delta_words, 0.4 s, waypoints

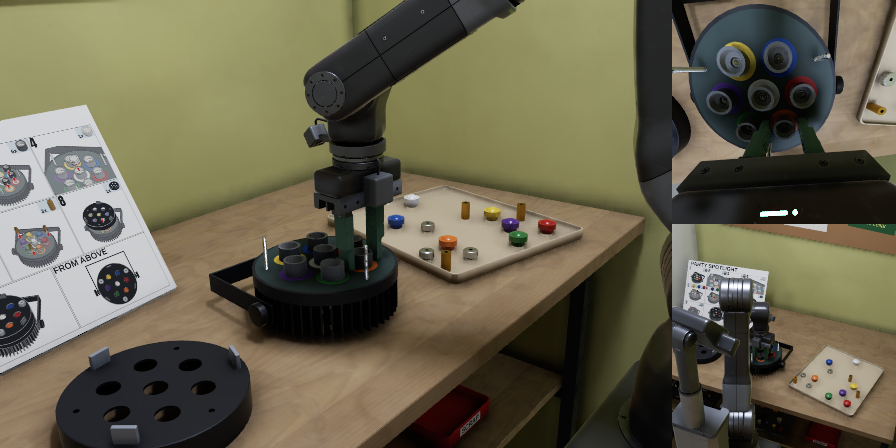R 19 327 784, 0 100 1, 73 0 68, 40. Base. Camera 414, -1 34 94, 100 4 0

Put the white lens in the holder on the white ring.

R right 3 up 54 away 10 B500500500
